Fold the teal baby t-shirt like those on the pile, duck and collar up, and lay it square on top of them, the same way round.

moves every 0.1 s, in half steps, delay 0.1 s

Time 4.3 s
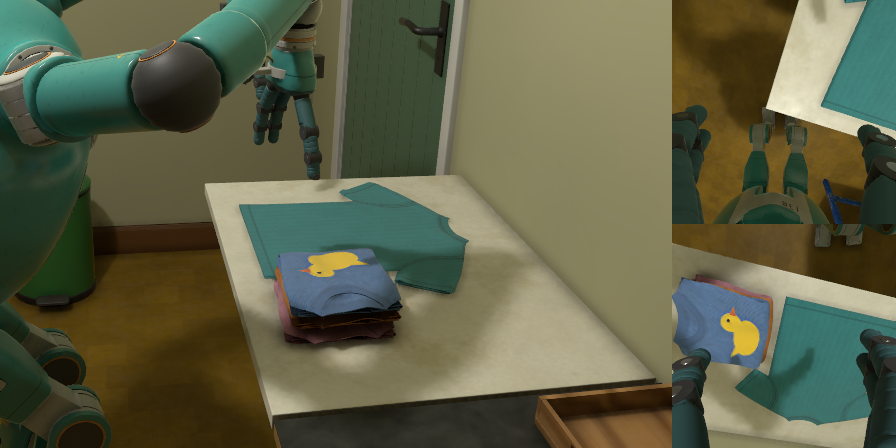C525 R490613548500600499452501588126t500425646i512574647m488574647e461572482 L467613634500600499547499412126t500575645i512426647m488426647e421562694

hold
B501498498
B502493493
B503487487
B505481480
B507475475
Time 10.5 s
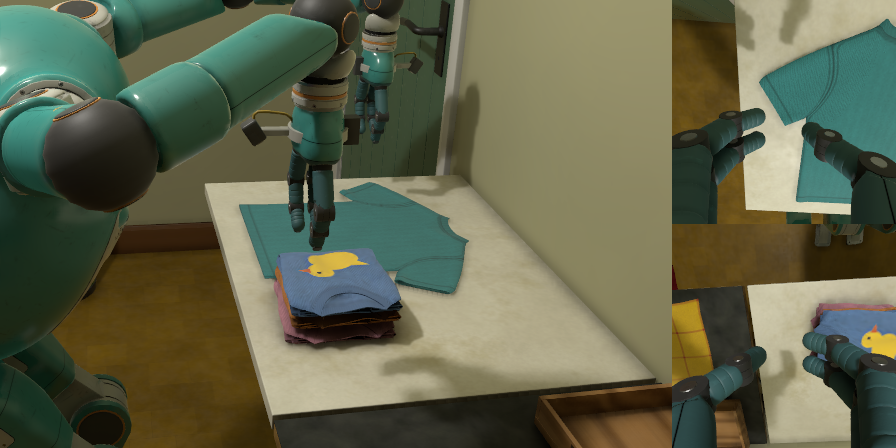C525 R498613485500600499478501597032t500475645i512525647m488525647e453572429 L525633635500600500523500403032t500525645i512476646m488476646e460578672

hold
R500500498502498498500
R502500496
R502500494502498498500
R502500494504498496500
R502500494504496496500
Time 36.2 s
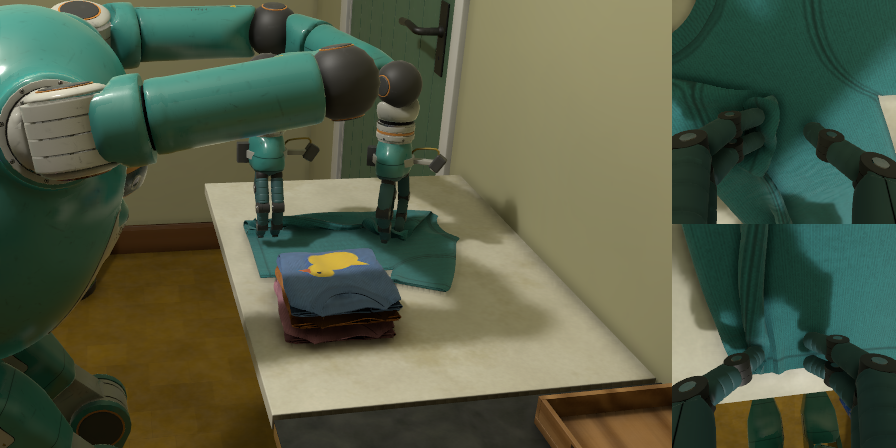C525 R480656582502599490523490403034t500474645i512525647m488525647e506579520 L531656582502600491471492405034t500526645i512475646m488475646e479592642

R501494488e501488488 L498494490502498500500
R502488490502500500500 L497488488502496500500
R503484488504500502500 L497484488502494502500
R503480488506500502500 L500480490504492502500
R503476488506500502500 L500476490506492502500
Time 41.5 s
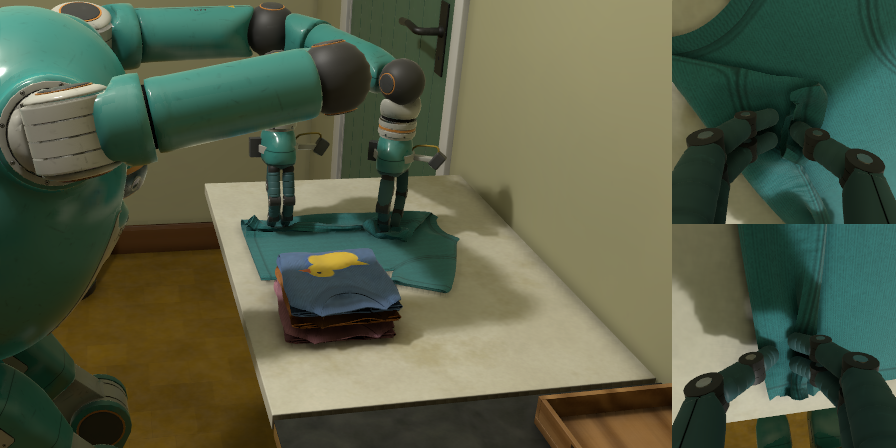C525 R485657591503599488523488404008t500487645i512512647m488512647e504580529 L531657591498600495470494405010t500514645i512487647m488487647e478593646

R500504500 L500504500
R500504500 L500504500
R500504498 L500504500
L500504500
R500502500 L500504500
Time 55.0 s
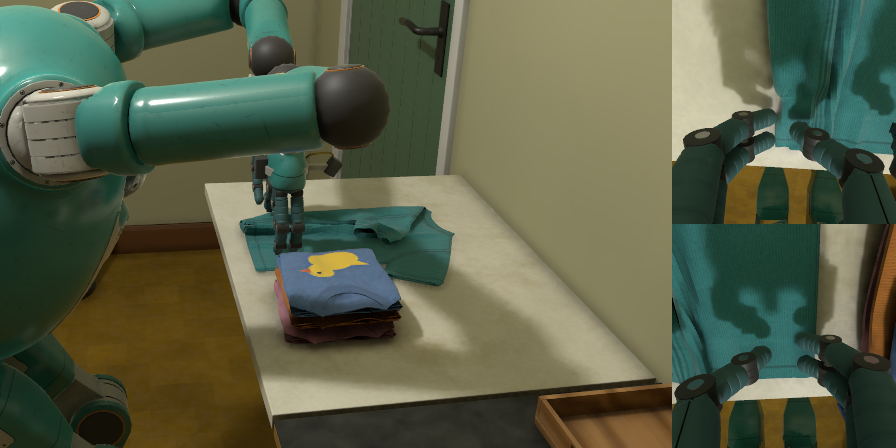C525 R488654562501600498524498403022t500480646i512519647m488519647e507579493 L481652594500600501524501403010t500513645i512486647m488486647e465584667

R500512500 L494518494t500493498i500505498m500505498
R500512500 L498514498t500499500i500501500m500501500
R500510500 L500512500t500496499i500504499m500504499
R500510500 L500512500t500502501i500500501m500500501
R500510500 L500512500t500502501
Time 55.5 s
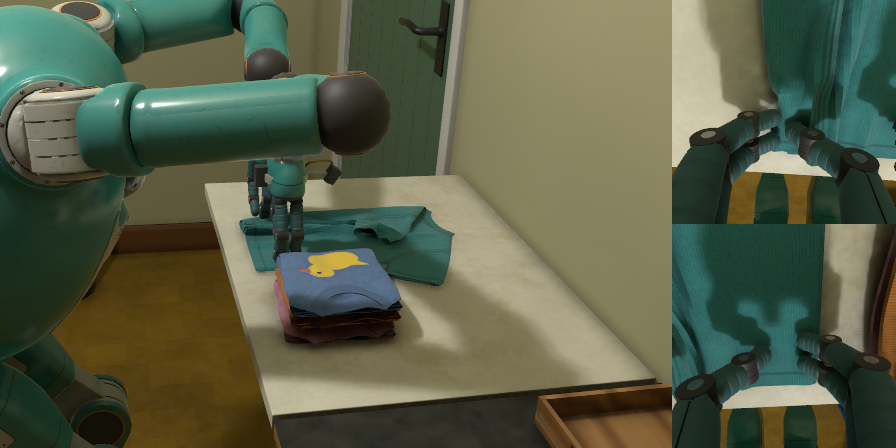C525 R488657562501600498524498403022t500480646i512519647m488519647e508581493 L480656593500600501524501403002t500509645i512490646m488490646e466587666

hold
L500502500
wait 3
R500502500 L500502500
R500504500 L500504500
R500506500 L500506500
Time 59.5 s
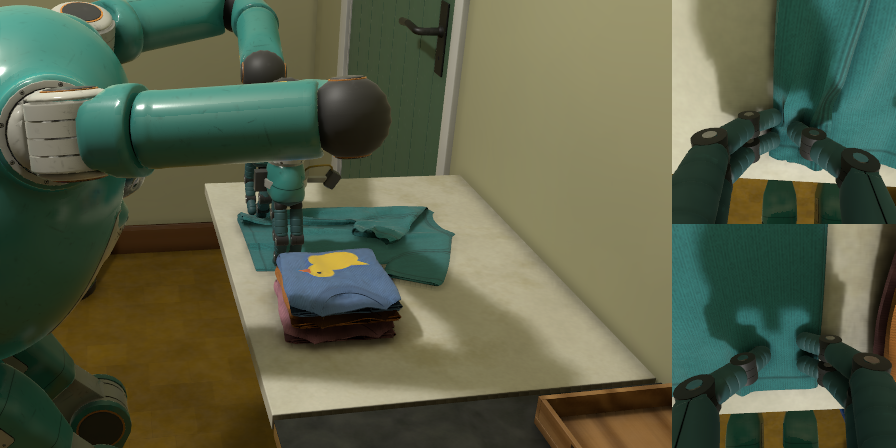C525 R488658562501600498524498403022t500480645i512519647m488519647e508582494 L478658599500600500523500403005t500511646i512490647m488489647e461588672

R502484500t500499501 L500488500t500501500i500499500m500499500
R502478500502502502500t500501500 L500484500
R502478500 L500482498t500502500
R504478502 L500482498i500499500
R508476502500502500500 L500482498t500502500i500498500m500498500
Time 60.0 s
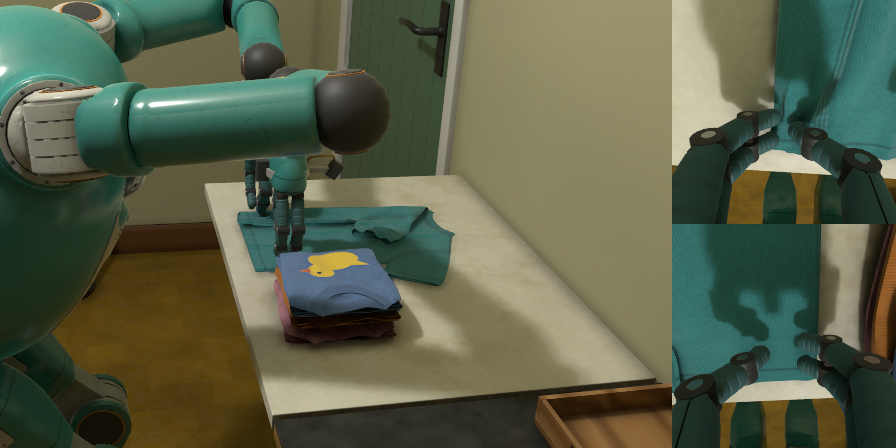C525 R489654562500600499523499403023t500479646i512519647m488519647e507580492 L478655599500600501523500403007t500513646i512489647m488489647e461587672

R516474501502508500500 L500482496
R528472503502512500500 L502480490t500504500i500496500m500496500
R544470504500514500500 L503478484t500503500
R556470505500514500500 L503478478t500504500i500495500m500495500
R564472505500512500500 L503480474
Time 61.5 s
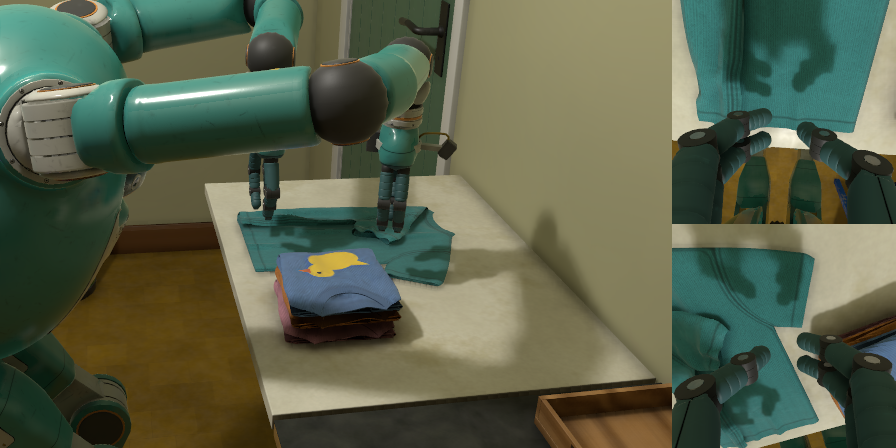C525 R530641559499600500487500401023t500479646i512519647m488519647e506576488 L481645574500600501524501403022t500520646i512481647m488481647e475582650

R541500480500514498500 L510500449
R531500484500514498500 L508500458502500500500
R523502487500512500500 L508500466
R516504491500508500500 L507504474
R510506494500506500500 L505508480500500500500e505498480
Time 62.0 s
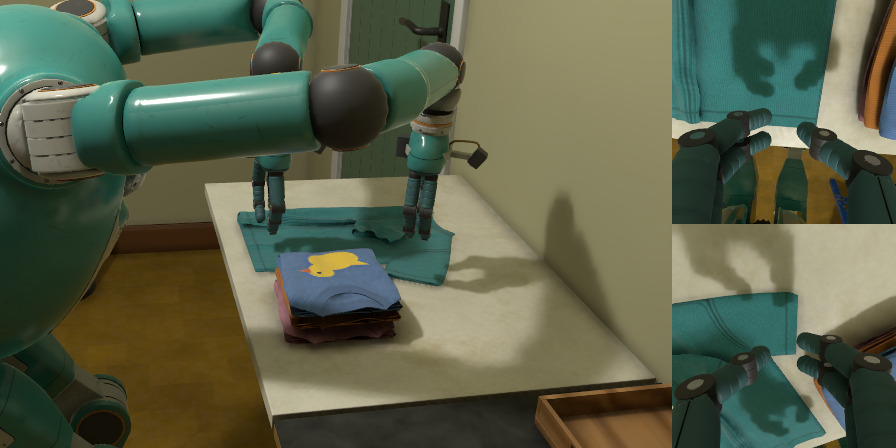C525 R539641554499600500475500403023t500479646i512519647m488519647e506577487 L484646562499600502524502403022t500520646i512481647m488481647e480583636

R508510496502504498500 L503510482
R506514496 L501514484
R504518496502502500500 L502518490502500500500
R502516498502504500500 L502516494
R500510500 L502508496
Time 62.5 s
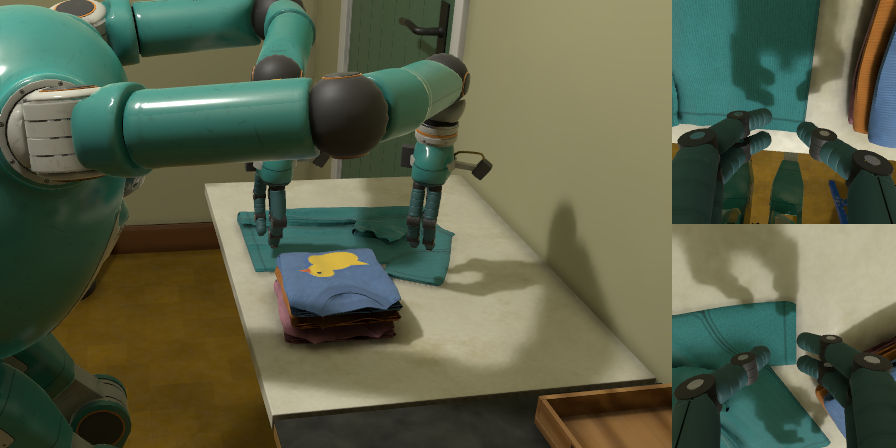C525 R541645553500600501472501404023t500479646i512519647m488519647e506579486 L484649558499600503523503403022t500520646i512481647m488481647e482584631

hold
R500500500
hold
R500500500 L500502500
R500506500 L500504500
R500510500 L500506500502500502500
R500514502 L500508498
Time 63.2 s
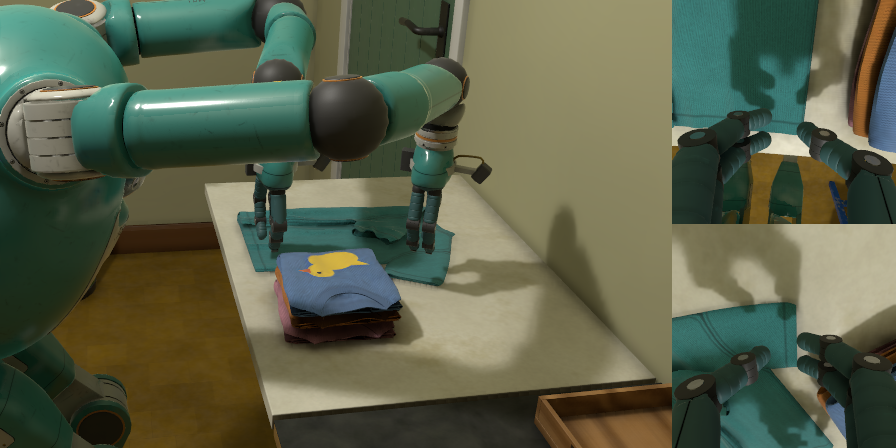C525 R541646553500600502471502404023t500479646i512519647m488519647e506580486 L485650557499600503524503403022t500520646i512481647m488481647e482584630

R500516502 L500510498502500500500
R500518500 L500512498502500500500
R500518500 L502512498
R500520502 L502512498502500502500
R502520502 L502512498
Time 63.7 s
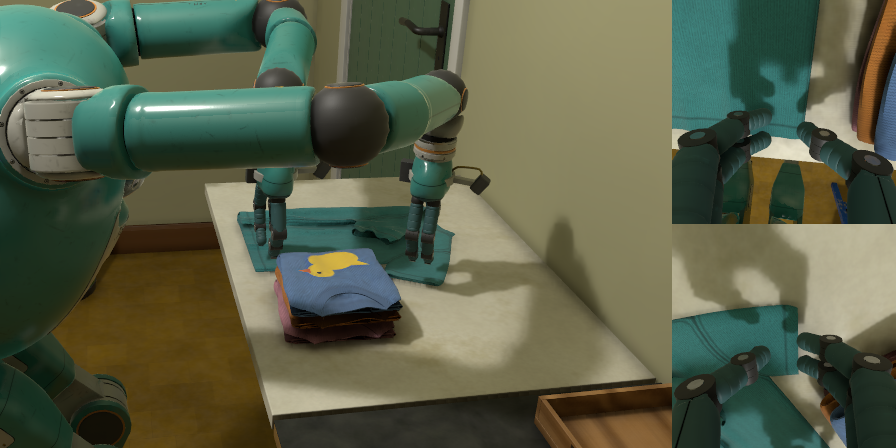C525 R541650553500600502471502404023t500479646i512519647m488519647e507582486 L485653557499600505524505403022t500520646i512481647m488481647e482586628

R502520500 L500512498504500500500
R500518500502498498500 L500512498
R500518502 L500512498502500500500
R500516502500500500500 L500510498
R500514502 L502508498502500500500
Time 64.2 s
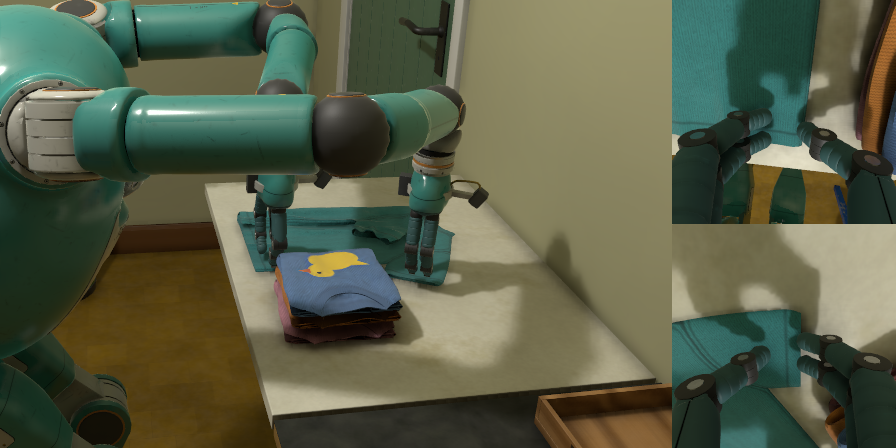C525 R541655554501600502472503404023t500479646i512519647m488519647e507585486 L485656556498600508524508403022t500520646i512481647m488481647e483588626

R500510500 L502506500
L500504500
hold
hold
hold
R500502500 L500502500
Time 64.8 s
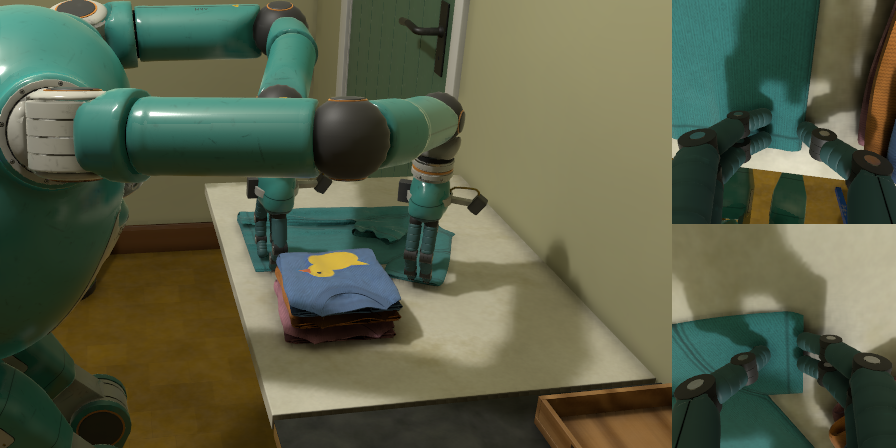C525 R541658554501600502472502404023t500479646i512519647m488519647e507586487 L485658556498600509524509403022t500520646i512481647m488481647e483588625

R500506500 L500504500
R500508500 L500506500
R500506500 L500506500
R500508500 L500506500
L500508502500500502500
hold
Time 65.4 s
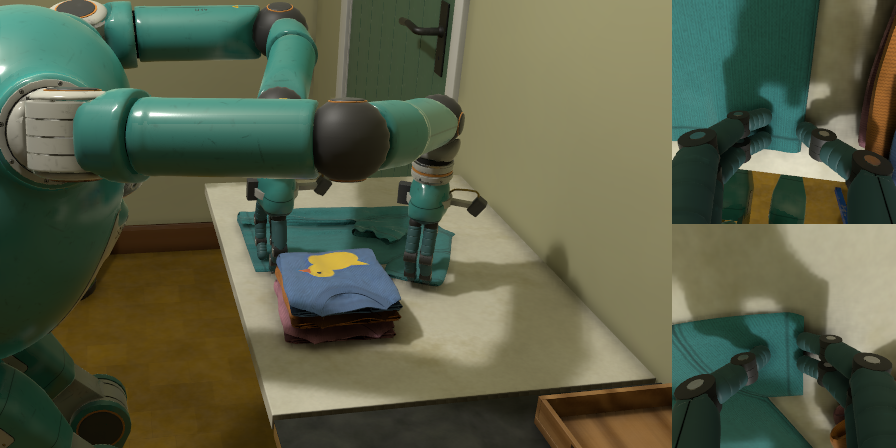C525 R541658554501600502472502404023t500479646i512519646m488519647e508586487 L485659556498600508524508403021t500519645i512481647m488481647e483589625

L498506502
Rm500501500 Lt500502501
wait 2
Rt500502499 Lt500501500i500502499m500502499
Rt500508497i500495499m500496499 Lt500496499i500505499m500505499
Rt500513495i500491497m500491497 Lt500492498i500507498m500507498
Rt500515494i500489496m500488496 Lt500488496i500509497m500509497
Rt500514494i500489496m500488496 L500504502t500488496i500510497m500510497
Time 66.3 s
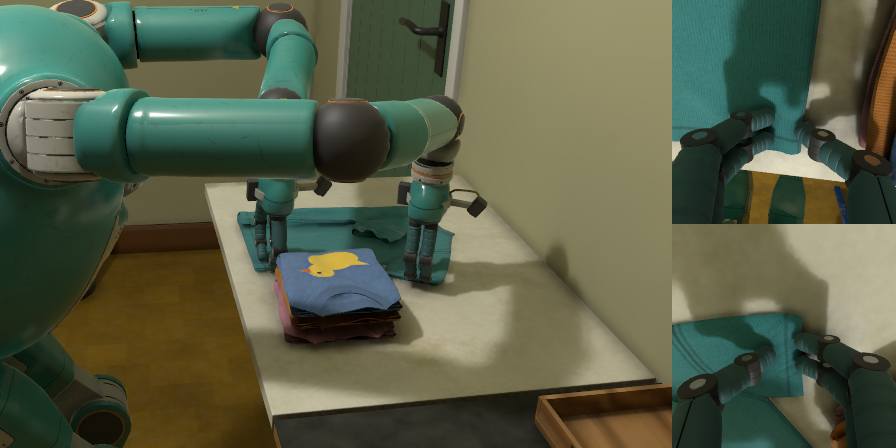C525 R541659554501600502472502404012t500486643i512515645m488515645e508586487 L485659556498600508524508403014t500516644i512485646m488485646e483589626

R500504500t500508497i500493498m500493498 Li500507498m500507498
Rt500503500i500496500m500497500 L500502500t500498500i500503500m500503500
R500504500t500499502i500500501m500500501 L500504500t500502502i500500501m500500501
R500506500t500497503i500501502m500501502 L500506500t500503502i500499501m500499501
Rt500496503i500502502m500502502 Lt500504502i500498501m500498501
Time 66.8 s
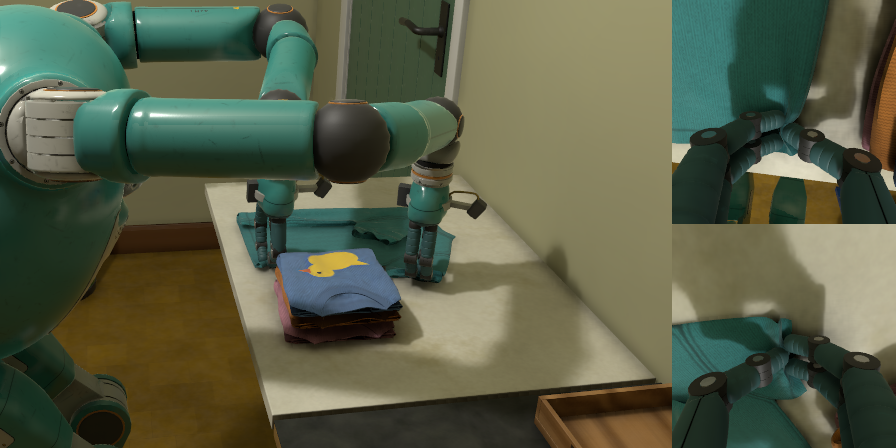C525 R541659554501600502472503404000t500494642i512508644m488508644e508587487 L485660556498600508524509403000t500508642i512492644m488492644e483590626

Rt500496503i500503502m500503502 Li500497502m500497502
Rt500496502 Lt500504502
hold
Rt500496502i500503502m500504502 Lt500504502i500496501m500496501
Rt500496502 Li500496502m500496502
Rt500495502i500504502
R500508498t500498501 L500506500
Rt500502500i500500501m500501501 Lt500498500i500502500m500502500
R500506498t500506498i500497500m500498500 L500506502t500493497i500506498m500506498
Rt500508497i500496499m500496499 Lt500491496i500507497m500507497
Rt500510496i500494498m500494498 L500504500t500489495i500509496m500509496
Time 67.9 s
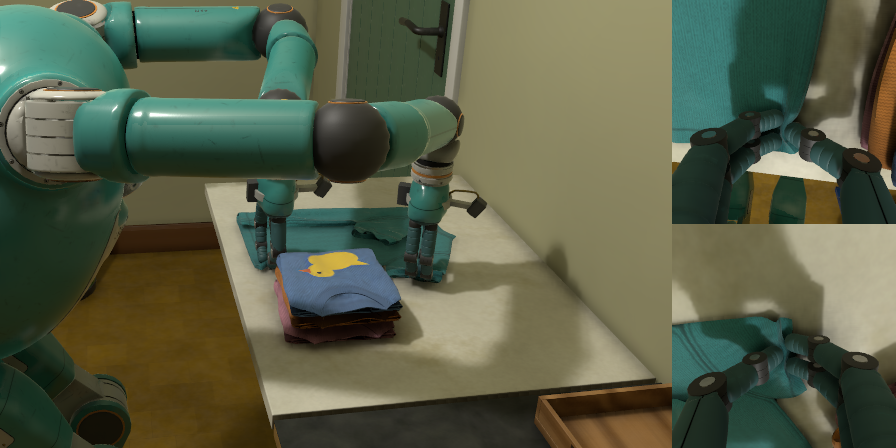C525 R541659554501600502472503404000t500491644i512508645m488509645e508587487 L485659556498600509524509403000t500508643i512492645m488492645e483589625

Lm500508497
R500508500t500511495i500491497m500491497 L500504500t500486493i500511495m500511495
Rt500519489i500485493m500485493 L500506500t500482489i500515493m500515493
Rt500520488i500484492m500484492 Lt500481489i500516493m500516493
Ri500484492m500483492
R500506498
Rt500519488
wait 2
R500496500498494502500 L500502500496500498500i500516492
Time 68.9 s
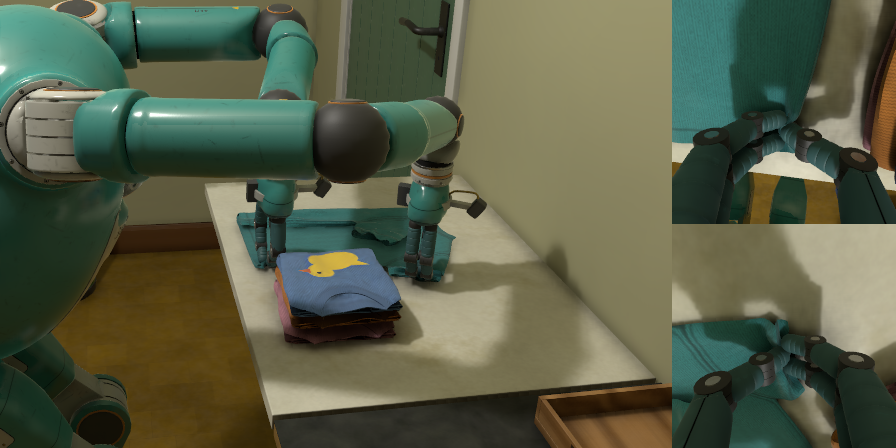C525 R541659554501600502472503404000t500496643i512506644m488506644e508587487 L485660556497600509524509403000t500506642i512494644m488494644e483589626

R500484502498488502500 L500496500494500498500
R500476506496486500500 L500494502494500498500m500516492
R498474508496488500500 L500492502492500496500
R496476510496488500500 L500490504492500498500
R497476512496486500500 L498490506494500498500
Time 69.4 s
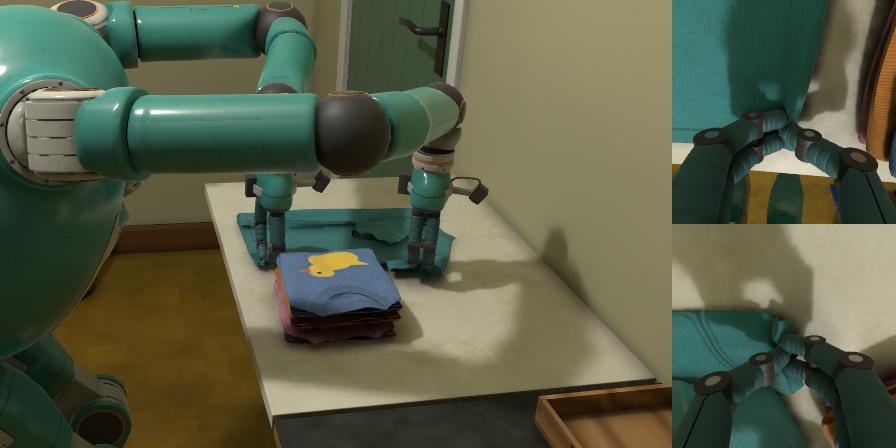C525 R541654555500600500482499402000t500496642i512506644m488506645e508585489 L485658557500600503523503403000t500506642i512494644m488494644e483589629

R497478514496486500500 L498492506494500498500
R497478516498486498500 L498492506494500498500
R497478518496486498500 L498492506494500498500
R495480520496486500500t500519488 L498492508492500498500
R495482522496486500500 L498492510492500498500
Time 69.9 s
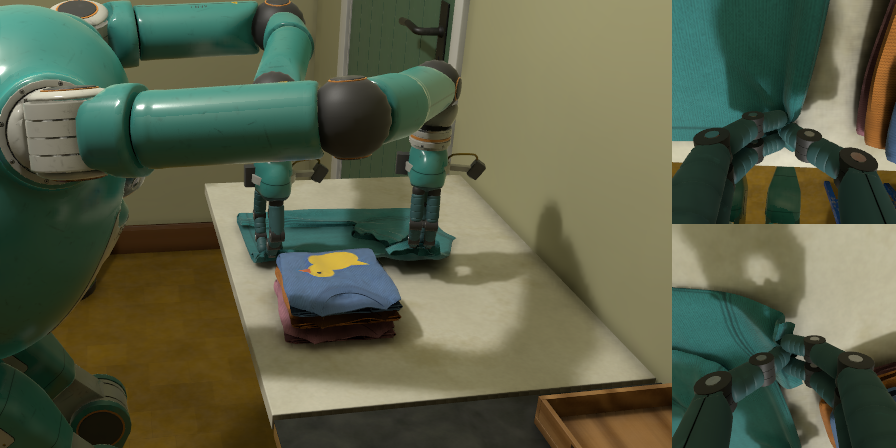C525 R540648559501600496495496400000t500496642i512506644m488506645e508582493 L484655558501600497523497403000t500506642i512494644m488494644e482589634

R495482524496486500500 L498494508494500498500
R493484524496486500500i500484492 L498494508494500498500
R493486526496486500500 L496494510494500498500
R493486528496488500500 L496494510494500498500
R493488528496488500500 L496494510494500498500
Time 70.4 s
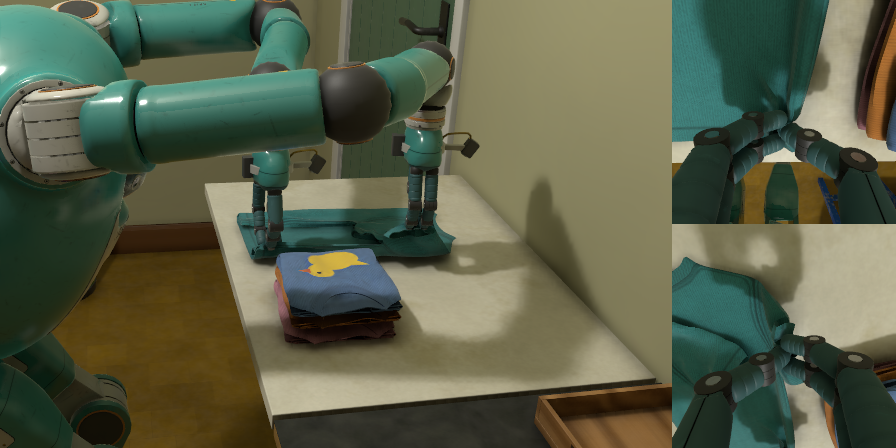C525 R538643566501600492509492401000t500496642i512505644m488506645e508580501 L484654561503600490523490403000t500506642i512494644m488494644e480589640

R493490528496486500500 L497496512494500500500
R493492528498486500500 L496498510494500500500
R495494518 L498498506496500498500
R498498504500498498500
hold
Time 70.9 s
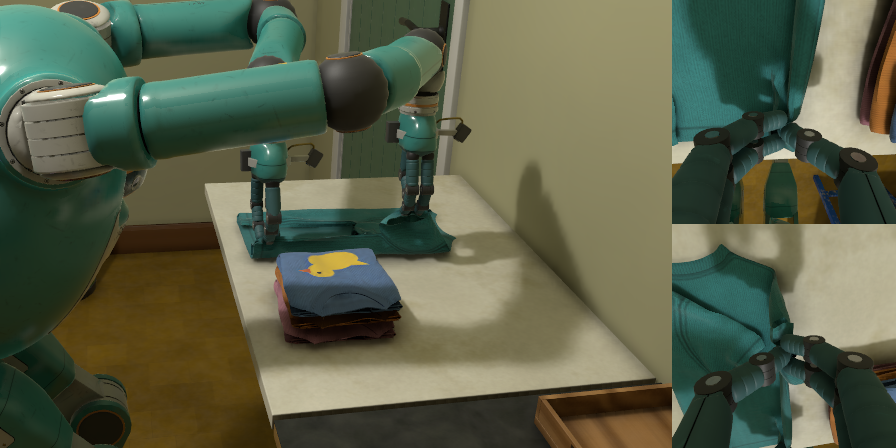C525 R537641572502600490518490402000t500497642i512505644m488506645e508579508 L483653563504599486523485404000t500506642i512494644m488494644e478589646

hold
hold
R497496514498494502500 L500496506496500500500
R493492528496488502500 L498492510494500500500
R494492534494486500500 L497494514494500498500
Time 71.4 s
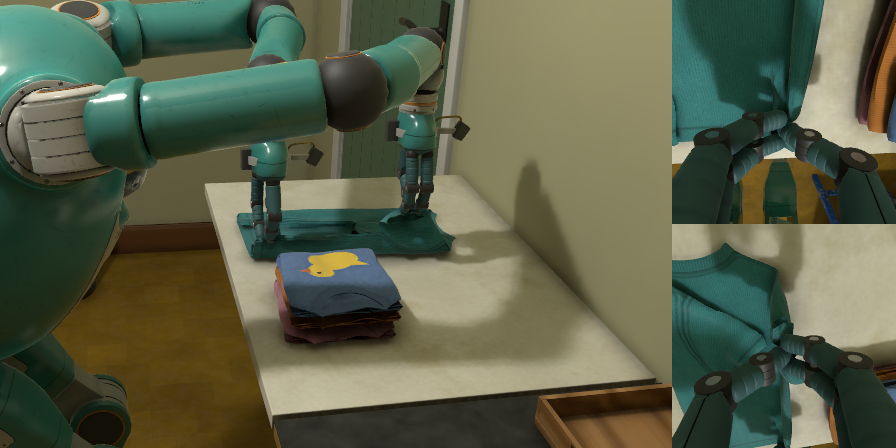C525 R536641574502599489521489403000t500497642i512505644m488506645e508579509 L483652563504599484523483404000t500506642i512494644m488494644e477589647

R494496532494486500500 L497498512494500498500
R493500530496486500500 L497500512492500498500
R493502528496486500500 L496502510492500498500
R491504528496486500500t500519488 L499502512494500498500
R493506528496488500500 L496502510494500498500
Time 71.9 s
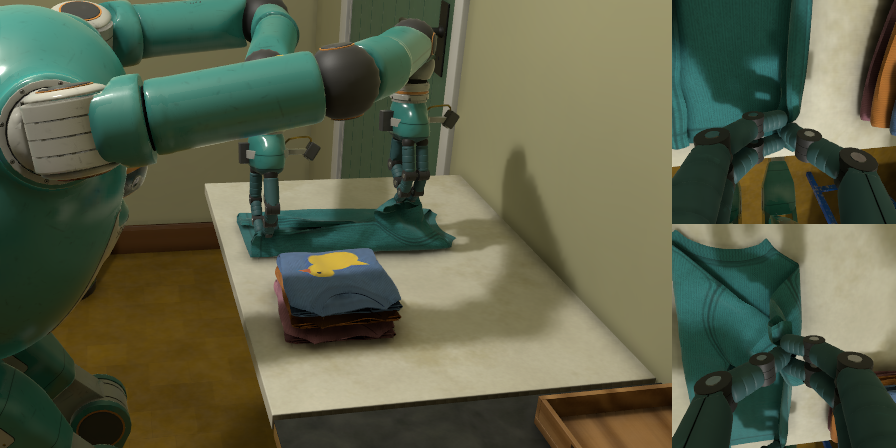C525 R535640582503599485534485407000t500497642i512505644m488506645e506579520 L483651567505597477523477405000t500506642i512495644m488494644e474590654

R493510528496488502500 L496502510494500498500
R493512528496486502500 L498502510494500498500
R493512524496486500500 L498504510494500498500
R493512522496486500500 L496504508492500498500
R495514520496486502500 L496504508492500498500
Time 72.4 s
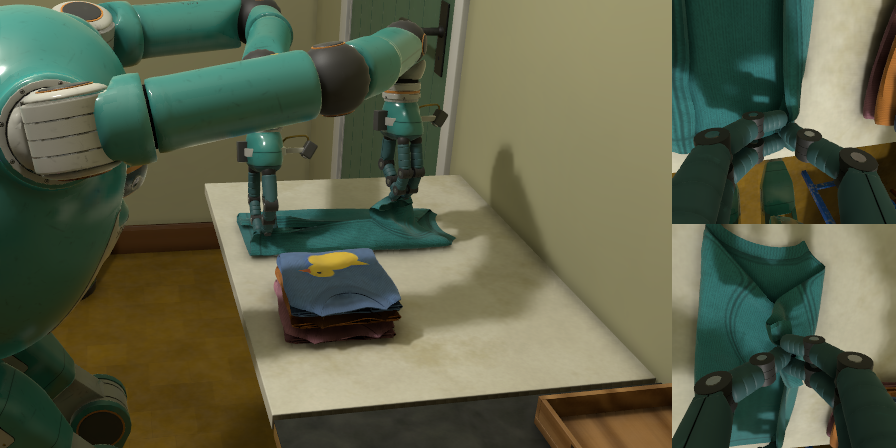C525 R533643590504598482546482413000t500497642i512505644m488506645e504581530 L482652569507596472523471407000t500506643i512495644m488494644e471592660

R495518520496486502500 L498506508494500498500
R497518518496488500500 L500508508494500498500
R497518516496488500500 L498506506494500500500
R497520514496486502500 L498506506494500498500t500480488
R497520514496486502500 L498508504494500498500
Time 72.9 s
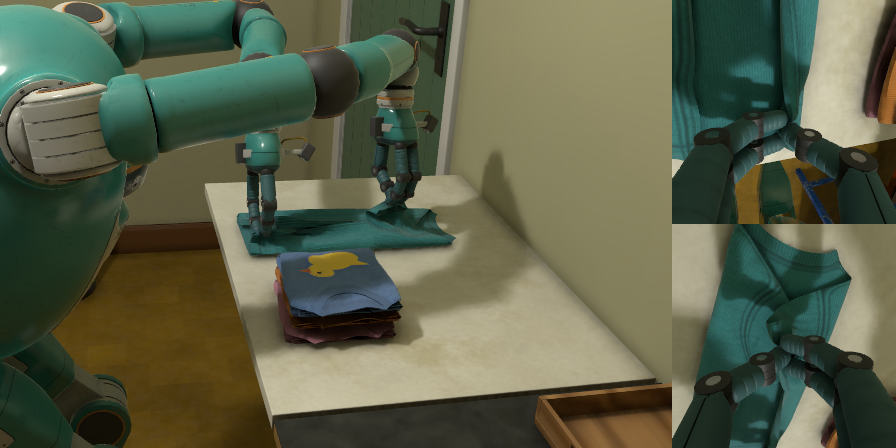C525 R532648595505597478557479420000t500497642i512505644m488506645e501584538 L481654571508594466522465409000t500506642i512495644m488494644e467595665

R496522510496488502500 L498508504492500498500
R498524508496488502500 L498508504492500498500
R500524506496486502500 L500508502494500498500
R498522504496486502500 L500510502494500498500
R500512500
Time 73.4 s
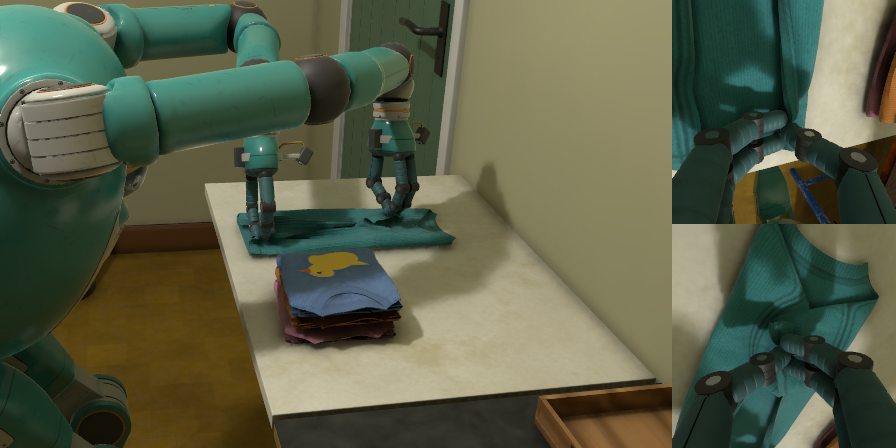C525 R531654597506597475567478429000t500497642i512505644m488506645e498589543 L481656572509591460521459412000t500506642i512495644m488494644e464598669

R500504500498498500500
R500500500
hold
hold
R500500502 L498500502
R498500502502500500500 L498502504
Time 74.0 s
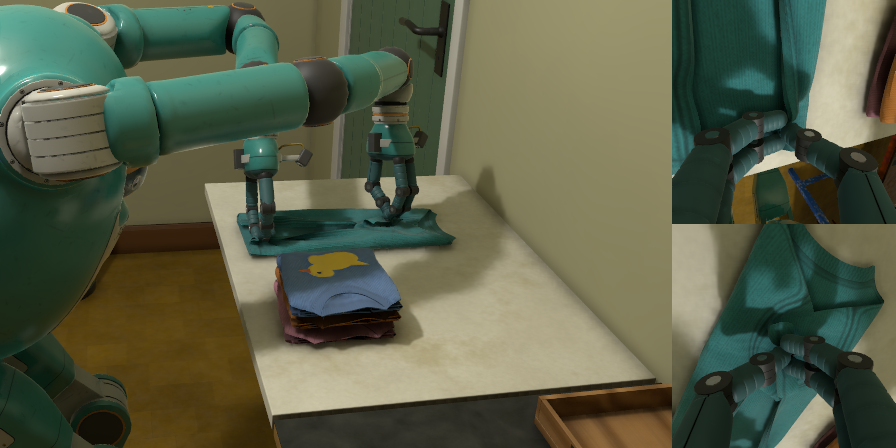C525 R531655597506596474568477431000t500497642i512505644m488506645e498590544 L481656572510590459521457412000t500506642i512495644m488494644e463598670

R498500504 L498502504
L498500502502500500500t500481489i500515493
R498500502502500500500t500512493i500490495m500489495 L498498502t500487493i500510495m500511495
R498500502504500500500t500499500i500500499m500499500 L500498502504500502500t500500499i500499500m500499500
R498500504506500502500t500488503i500509502m500508502 L500496504508500502500t500509503i500491502m500492502
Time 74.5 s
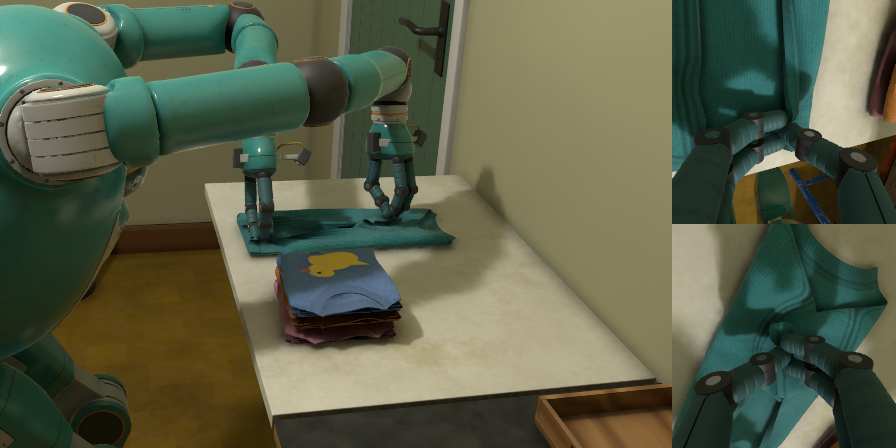C525 R531655598506597476568478430000t500497642i512505645m488506645e498590544 L481656573510591460522459412000t500506643i512495644m488494644e463598671

R496498506508500502500 L498496504512500503500t500511503i500490502m500491502
R496496506510500502500t500485503i500512502m500512501 L498494506514500503500t500513503i500488502m500488502
R494496504510500502500t500494501i500505501m500505501 L498494508514500503500t500506501i500494501m500494501e515478481
R492494506508500502500t500495500i500505500m500505500 L496494508512500503500t500504500i500496500m500495500e511476485
R492492506508500504500i500503500 L496492510512500503500i500498500
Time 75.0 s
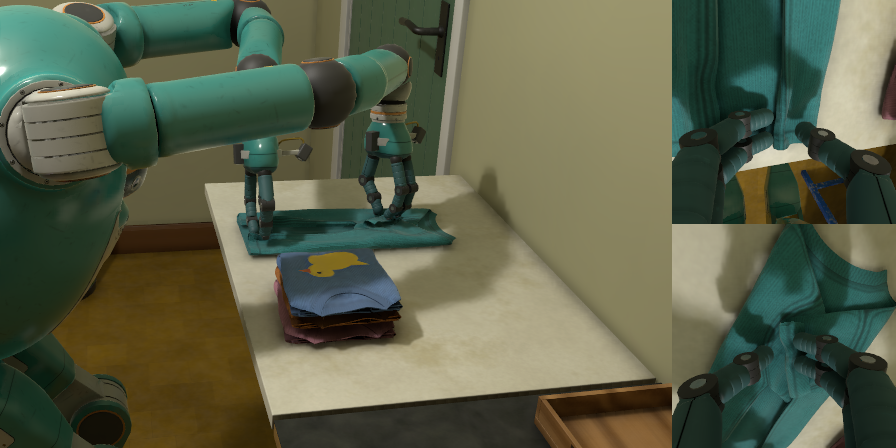C525 R529654600505599484569485429017t500482646i512516646m488517647e500589540 L480655575507595471522470407019t500519646i512482647m488483647e466594667

R492490506510504504500t500498500 L498488510514494505500
R492490504512506503500 L498486510514490505500
R494482504512508501500 L497482512514488505500
R492478504512508501500 L495478516514488505500
R492476502512508503500 L495476516514488505500
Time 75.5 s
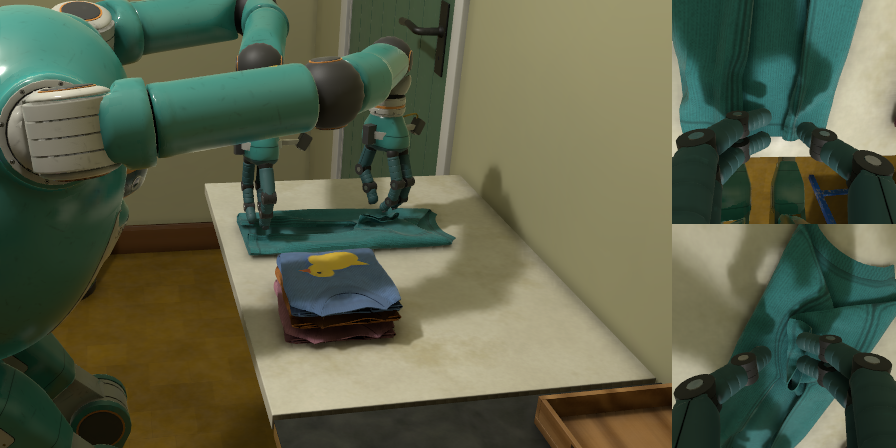C525 R527650601502600494565494424022t500480645i512519647m488519646e502587535 L479651578504599484530483406022t500520645i512481647m488481646e469589663

R494476500510508504500 L497476516514488505500
R498476498506516502500 L497478516510480506500
R498476498502524500500 L495480516506472504500
R498478496500528500500 L495480518506470504500
R500478492500528500500t500499500m500501500 L495480518506470504500t500501500
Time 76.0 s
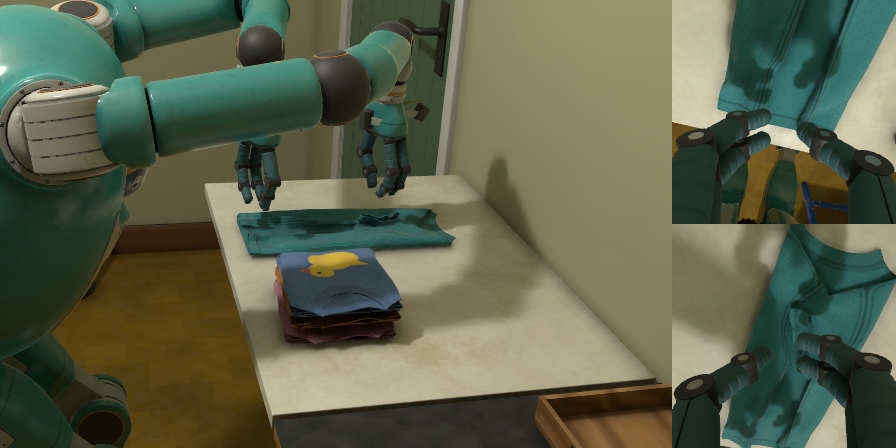C525 R526644601501600500553500415022t500480645i512519647m488519646e504584530 L478645583502600494548494413022t500520645i512481647m488481646e469583661

R501476488500528500500 L497480518504470502500
R503476486500528500500i500501500 L495480518504470502500i500499500m500499500
R503476484500528502500e501478482 L495482518506468504500
R503476484500528502500 L495482518506472504500
R502486490500516500500 L496488510502484502500
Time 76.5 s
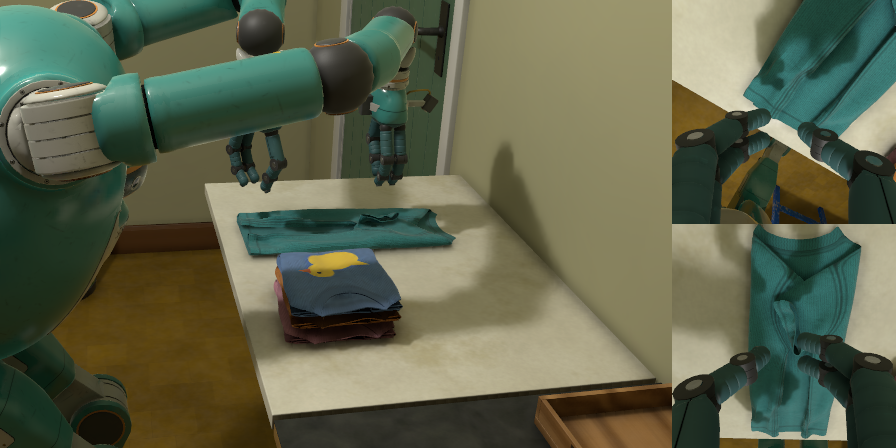C525 R527637598500600500528500404023t500479645i512520647m488520647e504579526 L477640589500600499572499430024t500521645i512480647m488480646e467578663

R500496496 L500496504500494500500
hold
R502500500500500500500
R500502500 L500502500500498500500
R502512498502492502500 L498504502500490500500
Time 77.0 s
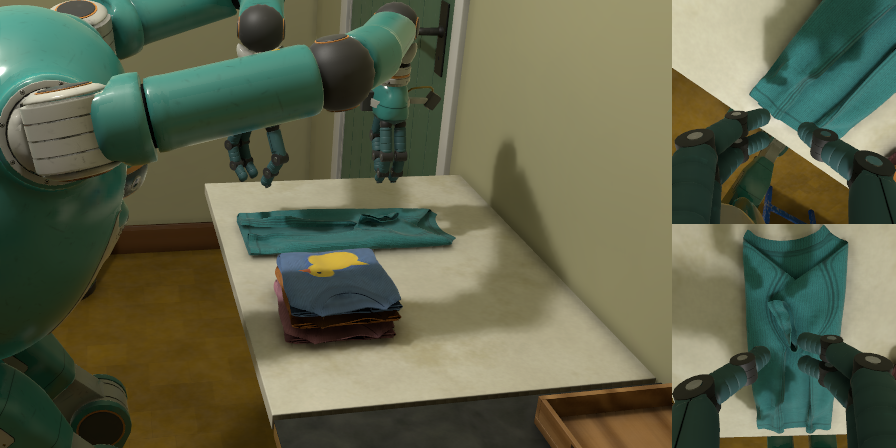C525 R527636597500600500524500403024t500479645i512520647m488520647e505578525 L477639590500600500575500434024t500521645i512480647m488480646e466577664

R506524494506484502500 L496506506500482500500e494492504
R508528494506482504500 L496508506500478500500
R506526496506480504500 L496508506500476500500
R506526496506480504500 L496508506500476500500
R506524496508482502500 L496508506500476500500
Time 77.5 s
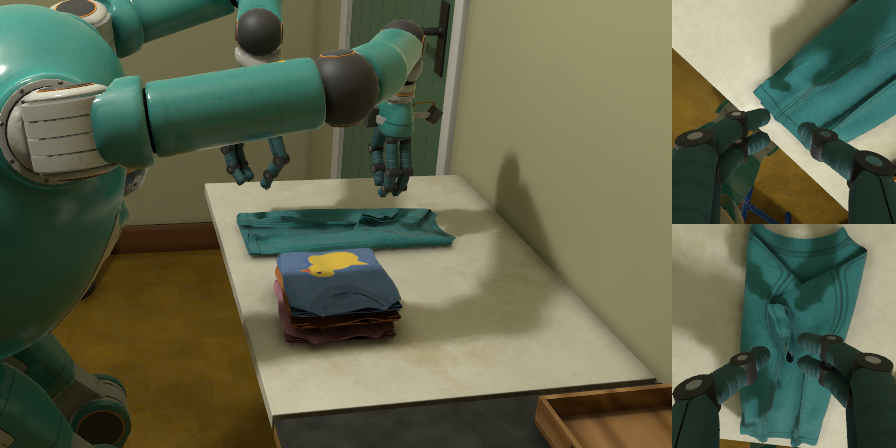C525 R528642596497600505538506408024t500479645i512520647m488520647e506582522 L476641591500600500586500449024t500521645i512480647m488480646e465576665

R504522496508482502500 L496508506500476500500
R502522496506480504500 L496506506502476500500
R504522498506480504500 L496506506502476500500
R502522498506484504500 L496506506500476500500
R500520500504490502500 L496506506500476500500
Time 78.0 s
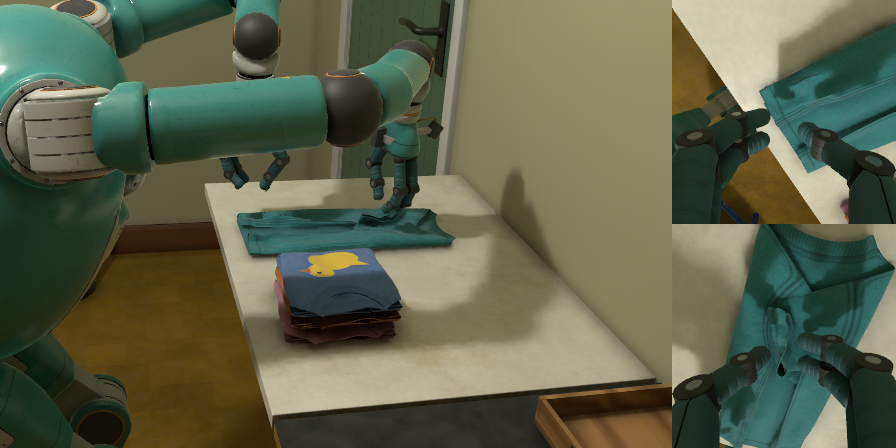C525 R529649595493599511554513417024t500479645i512520647m488520647e507587519 L475642593500600500595500470024t500521645i512480647m488480646e464577666

R500518502 L496506504500476500500
R498518502 L498506504500476500500
R498518502 L498506504500476500500
R498514502 L498504502500476498500
R498510502 L498504502500476498500
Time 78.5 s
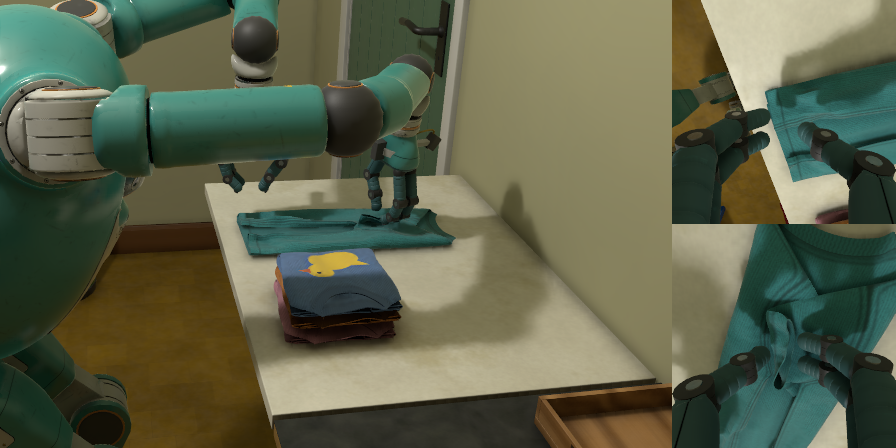C525 R529653595492599512556514418024t500479645i512520647m488520647e508590518 L474644594500600500600500493024t500521645i512480647m488480646e463578668

R496506504 L498504502500476500500
R494502506 L498504504500476500500e496494502
R492500508 L500502504500476500500
R492498508 L500502502500478500500
R492498510 L500502500500486500500
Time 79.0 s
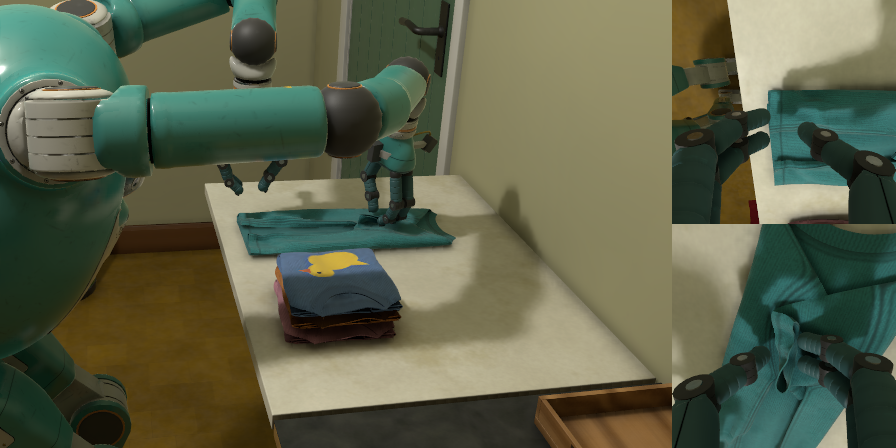C525 R527654597492599512556514418024t500479645i512520647m488520647e508591519 L474645595500600500599500516024t500521645i512480647m488480646e462577668

R493498512 L500502500
R493498512 L500502500500498500500
R493500512 L498502502
R490500510 L498502502
R490500510 L500502500
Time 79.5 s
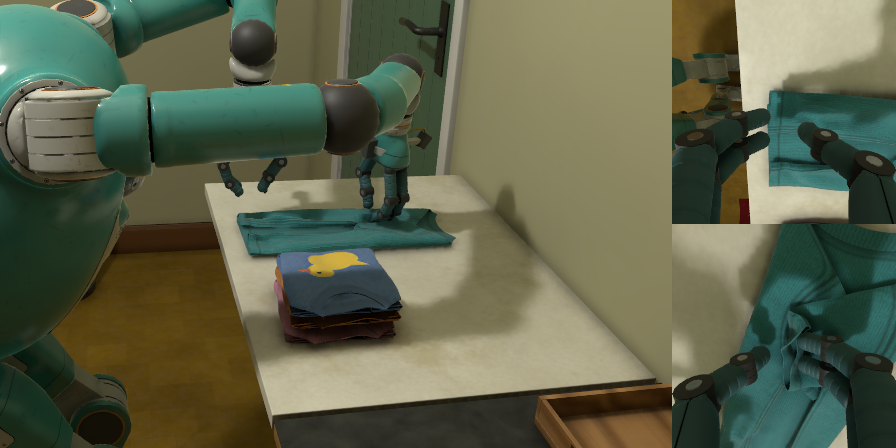C525 R525654600492599511556514418024t500479645i512520647m488520647e507591522 L474645595500600500598500521024t500521645i512480647m488480646e462577669

R493500512 L500502500
R493500512 L500502500500498500500
R492500510
R494502508 L500502500
R496502508
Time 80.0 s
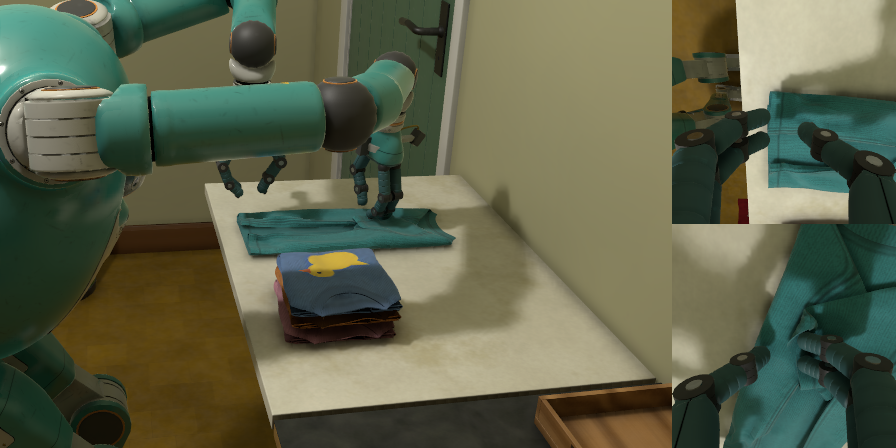C525 R523654603492599512556514418024t500479645i512520647m488520647e506591524 L474646595500600500598500522024t500521645i512480647m488480646e462577669

R496504506 L500502500500498500500
R496504506
R496506504
R496508504
R498508502 L500500500500498500500
